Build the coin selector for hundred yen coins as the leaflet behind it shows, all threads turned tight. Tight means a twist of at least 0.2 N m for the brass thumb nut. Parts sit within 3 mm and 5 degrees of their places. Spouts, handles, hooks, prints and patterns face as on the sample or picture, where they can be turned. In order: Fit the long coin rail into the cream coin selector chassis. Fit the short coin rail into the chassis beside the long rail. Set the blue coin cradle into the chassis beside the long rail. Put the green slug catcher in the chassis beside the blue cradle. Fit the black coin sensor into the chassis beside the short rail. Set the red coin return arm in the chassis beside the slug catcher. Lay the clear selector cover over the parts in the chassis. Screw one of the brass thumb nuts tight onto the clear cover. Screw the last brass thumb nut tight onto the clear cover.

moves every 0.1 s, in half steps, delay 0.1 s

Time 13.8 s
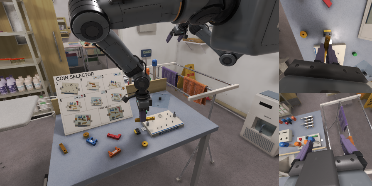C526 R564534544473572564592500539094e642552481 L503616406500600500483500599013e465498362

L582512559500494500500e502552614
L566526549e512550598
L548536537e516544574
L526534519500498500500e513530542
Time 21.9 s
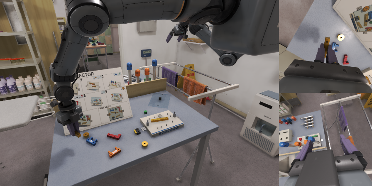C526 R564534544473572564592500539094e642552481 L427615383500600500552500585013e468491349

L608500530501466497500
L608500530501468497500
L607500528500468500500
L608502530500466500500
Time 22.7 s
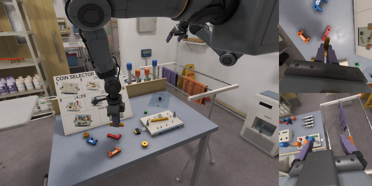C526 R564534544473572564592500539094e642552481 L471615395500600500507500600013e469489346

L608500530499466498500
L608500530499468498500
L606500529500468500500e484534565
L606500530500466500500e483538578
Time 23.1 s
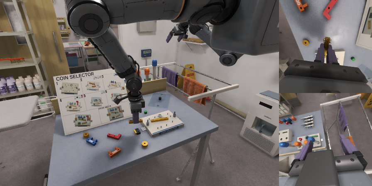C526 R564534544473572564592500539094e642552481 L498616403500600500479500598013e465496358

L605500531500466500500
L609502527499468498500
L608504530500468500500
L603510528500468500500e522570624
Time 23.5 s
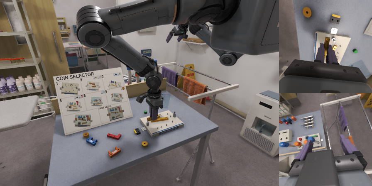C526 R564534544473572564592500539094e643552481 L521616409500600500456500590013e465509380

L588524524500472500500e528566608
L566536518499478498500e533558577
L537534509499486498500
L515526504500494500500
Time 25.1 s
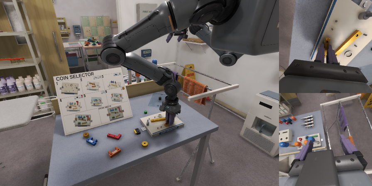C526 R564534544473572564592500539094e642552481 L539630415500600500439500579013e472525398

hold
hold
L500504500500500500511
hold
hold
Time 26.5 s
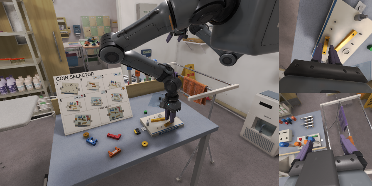C526 R564534544473572564592500539094e642552481 L538621414500600500438500578024e470520396

L430448482500494500508
L411470475500490500500
L402490474500490500513
L398500474500490500500
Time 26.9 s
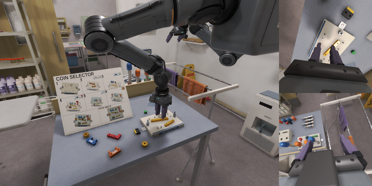C526 R564534544473572564592500539094e642552481 L523614410500600500433500575037e465509381

L397500472500490500504
L397500472500490500500
L398500474500490500504
L398500474500490500500
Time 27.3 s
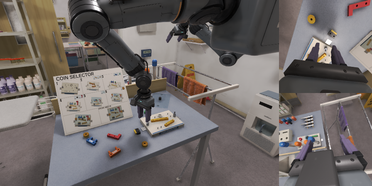C526 R564534544473572564592500539094e642552481 L497614403500600500427500569045e466495355

L398500474501490502504
L400500473501490502500
L400500473500490500505
L398500474500490500500
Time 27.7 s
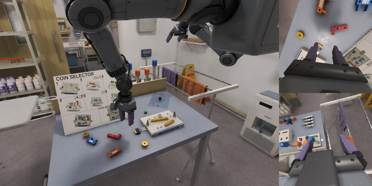C526 R564534544473572564592500539094e642552481 L475614397500600500422500563054e469489347

L400500473500488500504
L400500473500488500500
L399502472498490501504
L400508473498490501500
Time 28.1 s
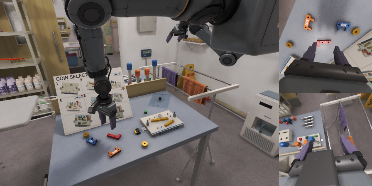C526 R564534544473572564592500539094e642552481 L455614392500600500418500557062e470488345

L406518477501490502500
L425534481501492502500
L449546486
L475542494500498500500
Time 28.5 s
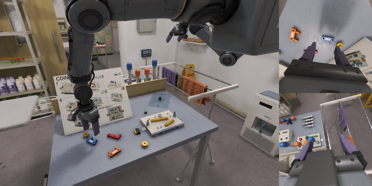C526 R564534544473572564592500539094e642552481 L436621386500600500414500552062e467492352

L491528500500498500503
L497514499
hold
hold
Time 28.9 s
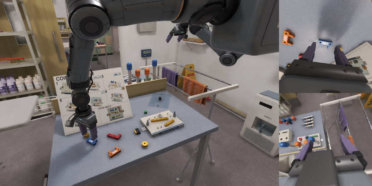C526 R564534544473572564592500539094e642552481 L435625386500600500414500551065e466495354

hold
hold
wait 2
L503510501
L504520505500498500497
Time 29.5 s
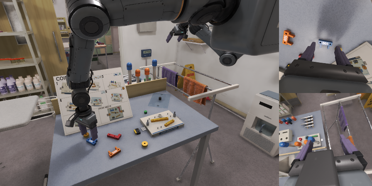C526 R564534544473572564592500539094e642552481 L435625386500600500414500551065e466495354

L506534508
L504544509500498500500
L503540505
L503526501
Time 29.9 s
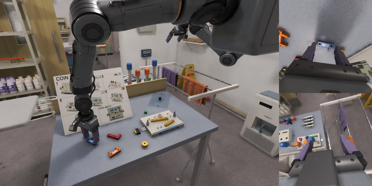C526 R564534544473572564592500539094e642552481 L436634388500600500413500550062e465500360

L499512498
hold
hold
L501500502500500500460
L501500502500500500460
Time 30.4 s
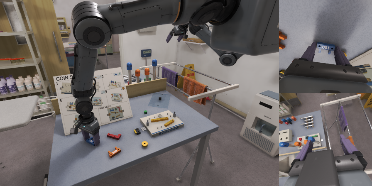C526 R564534544473572564592500539094e642552481 L436636388500600500413500550062e465501361

L500500500500500500460
hold
L500500500500500500460
L500500500500500500490
L500500500500500500490
L500500500500500500490
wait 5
L500490500
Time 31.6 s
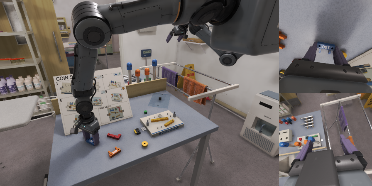C526 R564534544473572564592500539094e642552481 L436636388500600500413500550054e465502361

L500478500
L503462497500506500500
L511452495500514500500
L526466490500536500500
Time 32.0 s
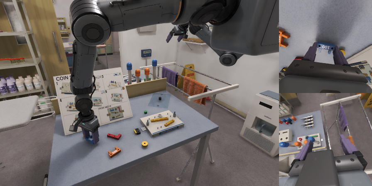C526 R564534544473572564592500539094e642552481 L436629387500600500415500552054e466496356

L543490484500558500500
L549514482500562500500
L541526483500554500500
L525526493500534500500
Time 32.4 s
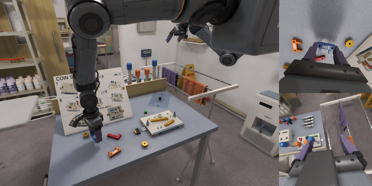C526 R564534544473572564592500539094e642552481 L444628385500600500438500578054e467494352

L510520498
L502518499500502500500
L501518497500502500500
L500516500
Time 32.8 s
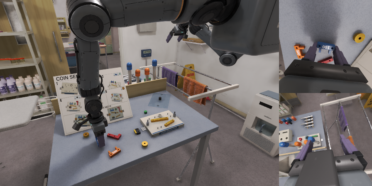C526 R564534544473572564592500539094e642552481 L447633383500600500451500587054e466497355

L500514500500500500511
L500508500
hold
hold
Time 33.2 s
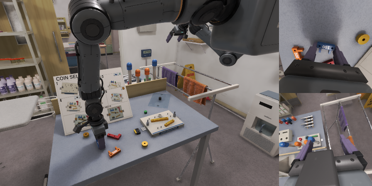C526 R564534544473572564592500539094e642552481 L447636383500600500451500587054e466498356

hold
hold
L500498500
L500490500
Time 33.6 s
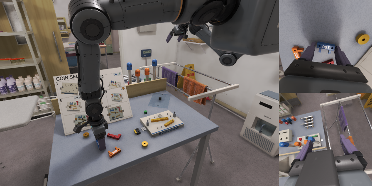C526 R564534544473572564592500539094e642552481 L448635383500600500451500587065e466498356

L500480500500500500504
L498464501
L498454501500500500504
L500460500
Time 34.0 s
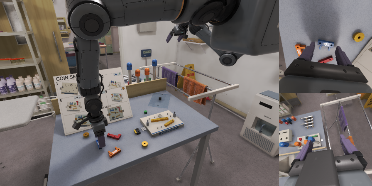C526 R564534544473572564592500539094e642552481 L447628384500600500451500587073e467493351

L502474499
L501488502
hold
L500500500
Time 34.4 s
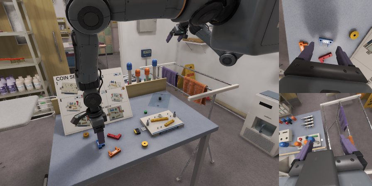C526 R564534544473572564592500539094e642552481 L447625384500600500451500587073e468491349

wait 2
L500500500498500505500
L499500498494500511500
L497500499487500524500
L495500498481500535497
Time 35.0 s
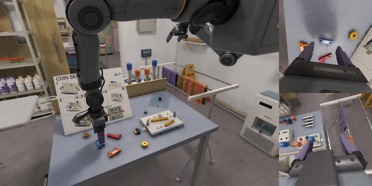C526 R564534544473572564592500539094e642552481 L447625383493600497451500587073e468491349

L497498497474500545500
L496496495471498551500
L496496500473500547500
L496496500479500540500e492548563
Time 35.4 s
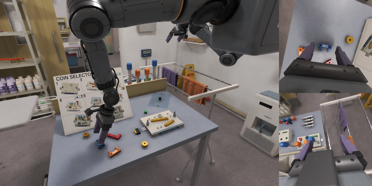C526 R564534544473572564592500539094e642552481 L446624383458587476451500587070e466499358

L497496499485500529500
L496496502490500518500
L499500498495500509500
hold
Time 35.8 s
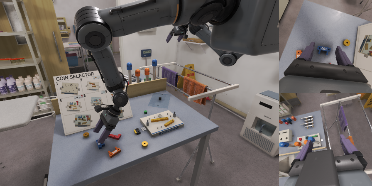C526 R564534544473572564592500539094e642552481 L446623383445578470451499587070e465504365

hold
L500500500
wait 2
L500508500
L500520500500502500500
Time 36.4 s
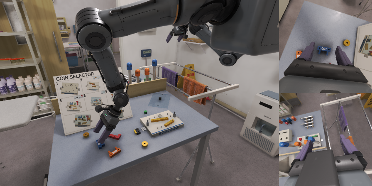C526 R564534544473572564592500539094e642552481 L446624383445578470451499587070e465505366

L500536500
L499544498500504500500
L502538499
L501526497
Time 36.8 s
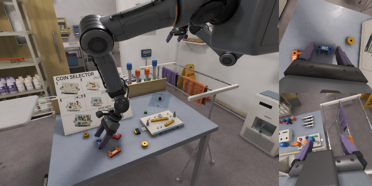C526 R564534544473572564592500539094e642552481 L446632382444578471453499588070e466510370

L500512500
hold
hold
L500500500500500500460
L500500500500500500460
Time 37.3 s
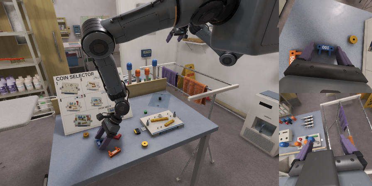C526 R564534544473572564592500539094e642552481 L446634382444578471453499588070e466511370

L500500500500500500460
hold
L500500500500500500460
L500500500500500500460
L500500500500500500490
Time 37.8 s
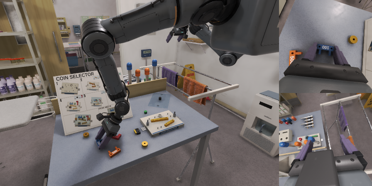C526 R564534544473572564592500539094e642552481 L446634382444578471453499588054e466511371

L500500500500500500490
L500500500500500500490
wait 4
L499500498501500493500
L499498498505500487500
L497498499511500477500
L497498499515500471500
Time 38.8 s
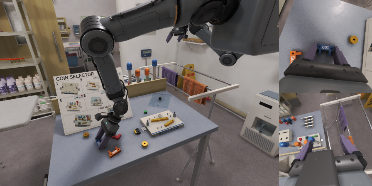C526 R564534544473572564592500539094e642552481 L446634382448581472453500588054e465509368

L497498499516500468500
L497498499518500467500
L497498499518500467500
L497498497516500468500
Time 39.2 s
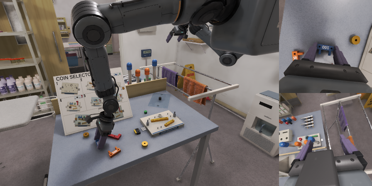C526 R564534544473572564592500539094e642552481 L445633382468593483453500588054e466500359

L495498498516500468500
L497498499518500467500
L497498499518500467500
L497500497516500468500
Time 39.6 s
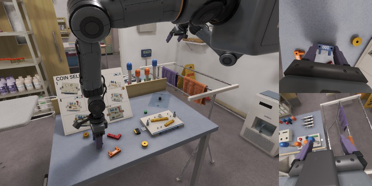C526 R564534544473572564592500539094e642552481 L444633382495600498453500588054e467496354

L497500497516500468500
L497500499516500468500
L497502499516500468500
L497502499518500467500
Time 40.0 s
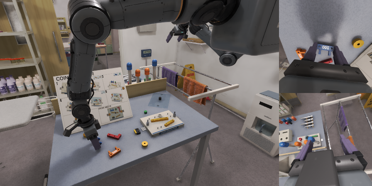C526 R564534544473572564592500539094e642552481 L443633381519598510453500588054e466500357

L497502499518500467500
L497502499516500468500
L498504501516500468500
L498504501516500468500
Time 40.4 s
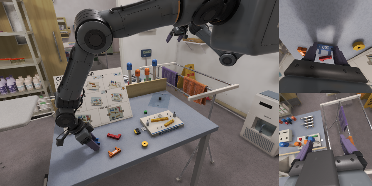C526 R564534544473572564592500539094e642552481 L442633381541588522453500588054e467511364

L499502498513500476500
L501502497508500483515
hold
hold
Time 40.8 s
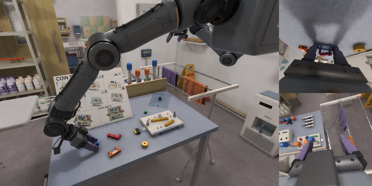C526 R564534544473572564592500539094e642552481 L442634380555578529453500588054e471523368

hold
hold
hold
L500498500
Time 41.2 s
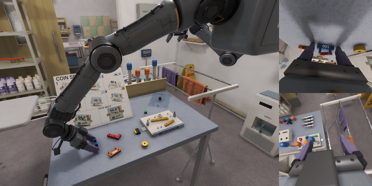C526 R564534544473572564592500539094e642552481 L442634381555578529453500588069e470522368

L500490500
L498480501
L496472502497500508500
L500472500490500518503
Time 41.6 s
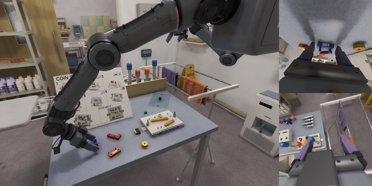C526 R564534544473572564592500539094e642552481 L442632381555578529453500588069e469519367

L501478497488498526500
L504488498485500529504
L504494498483500530500
L503496501483500530500
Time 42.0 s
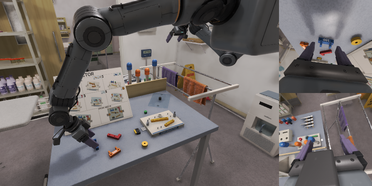C526 R564534544473572564592500539094e642552481 L442627380540589522453499588072e466502359

L500496500483500530500
L500494500484500532503
L500494500484500532500
L498494501485500529500
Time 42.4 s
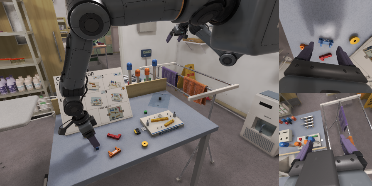C526 R564534544473572564592500539094e642552481 L443626381518598510453500588076e467494352

L498494501489500523500
L498494501492500517500
hold
hold
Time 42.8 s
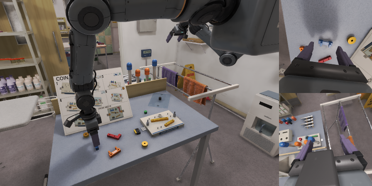C526 R564534544473572564592500539094e642552481 L443625381500600501453499588076e468491349

hold
hold
hold
L500500500502500495500
L500500500506500489500
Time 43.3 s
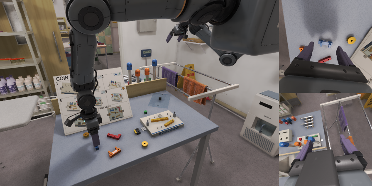C526 R564534544473572564592500539094e642552481 L443625381500600501453499588076e468491349

L499500498511500480500
L502500499514502469496
L500498500521502460500
L500496500525500453494
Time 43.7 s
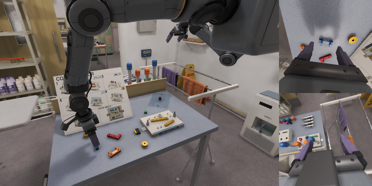C526 R564534544473572564592500539094e642552481 L443625381519598510453500588075e467494352

L500496500524500456500
L501496502519502465500
L501496502512502474500
L501498502508500483500
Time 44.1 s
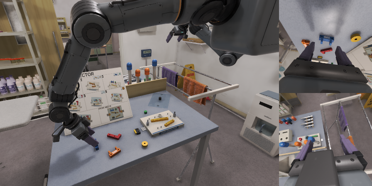C526 R564534544473572564592500539094e642552481 L442624381544586524454500589070e466502359

hold
hold
hold
hold
hold
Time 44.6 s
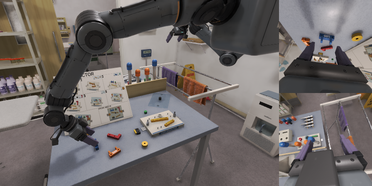C526 R564534544473572564592500539094e642552481 L442624381551582526454500589070e466506362

L500508500
L500520500
L500536500
L501544502
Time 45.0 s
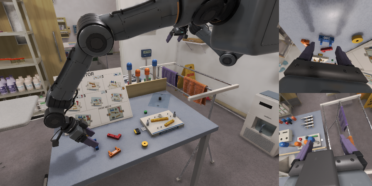C526 R564534544473572564592500539094e642552481 L442627381551582526454500589070e466508363

L503538501
L502526499
L499512498
hold
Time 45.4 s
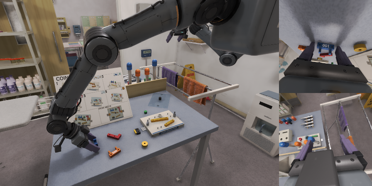C526 R564534544473572564592500539094e642552481 L443634381551582526454500589070e468517366

hold
L498500501500500500460
L500500500500500500460
L500500500500500500460
hold
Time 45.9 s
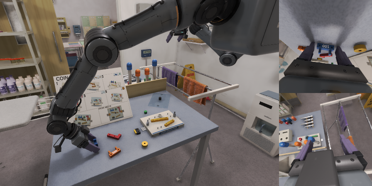C526 R564534544473572564592500539094e642552481 L443634381551582526454500589069e468517366

L500500500500500500460
L500500500500500500490
L500500500500500500490
L500500500500500500490
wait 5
L500500500498500505500
L501500502493500514500
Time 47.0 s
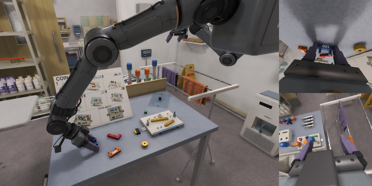C526 R564534544473572564592500539094e642552481 L442634381550582526454500589054e468515366

L503498501489500523500
L504498500487500528500
L504498500485500529500
L503498503483500530500
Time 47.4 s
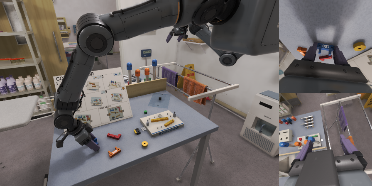C526 R564534544473572564592500539094e642552481 L443634381537591520454499589054e466506361

L503498503484500532500
L503498501484500532500
L503498501482500533500
L503500501482500533500
